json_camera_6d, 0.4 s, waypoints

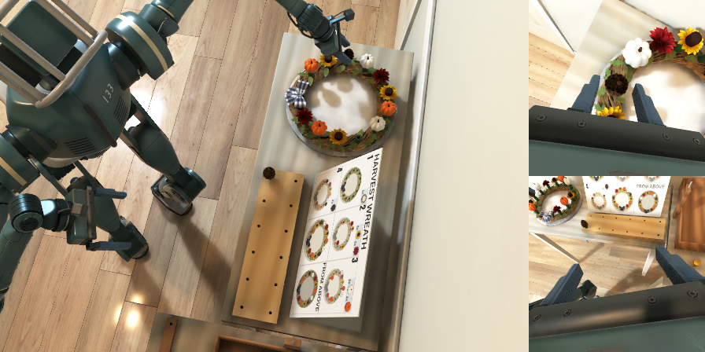R -318 99 1265, 77 12 63, 18 91 -39, 110. L 246 -373 1701, 59 28 76, 2 93 -36, 50. Base. Camera 2336, -2 -36 -93
{"right": {"position": [-0.318, 0.099, 1.265], "rotation": [0.617, -0.408, -0.673, 0.177, 0.905, -0.387], "gripper": 0.110}, "left": {"position": [0.246, -0.373, 1.701], "rotation": [0.810, -0.229, -0.541, 0.021, 0.931, -0.363], "gripper": 0.050}, "base": [0.000, 0.000, 0.000]}

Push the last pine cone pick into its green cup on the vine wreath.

{"right": {"position": [-0.318, 0.099, 1.265], "rotation": [0.617, -0.408, -0.673, 0.177, 0.905, -0.387], "gripper": 0.110}, "left": {"position": [0.181, -0.336, 1.658], "rotation": [0.802, -0.110, -0.588, -0.134, 0.925, -0.356], "gripper": 0.050}, "base": [0.000, 0.000, 0.000]}
